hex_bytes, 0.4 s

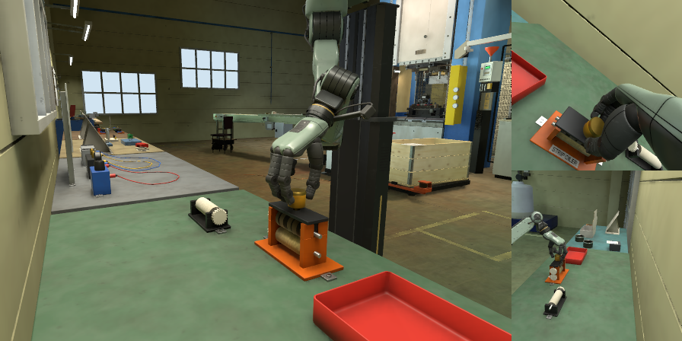R 90 187 694, 0 100 0, -87 0 -48, 38, tips 19 25 149, 31 82 150, 8 83 150, -14 49 80. Base. Camera 330, 0 19 98, 100 0 0

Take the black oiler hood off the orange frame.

800800800800800800DDC81C95D7A87EC78D7D080079A7C68007FD7C3800800800
